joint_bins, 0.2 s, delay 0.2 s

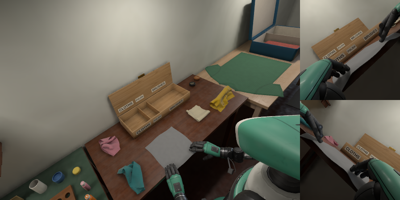R joints -26 37 -18 125 -51 -6 70, 382 -110 775, 58 30 -76, 67 36 65, 96, tips 15 -10 124, 21 104 125, 4 104 125, -13 104 122, -28 103 103. L joints 48 63 -102 125 -64 -51 116, 385 87 774, 57 -31 -76, -68 35 -65, 96, tips 15 11 123, 21 -105 124, 4 -106 125, -13 -106 122, -28 -103 103. Torso joints 237. Base. Camera 97 329 1692, 65 -40 -65, -62 -77 -15

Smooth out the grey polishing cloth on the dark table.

138 136 120 130 135 118 128 232 128 130 128 128 126 128 128 126 127 128 125 128 128 127 129 138 125 125 130 138 128 123 244 128 125 129 128 130 128 128 126 128 128 132 128 128 131 129 127 128 128 128
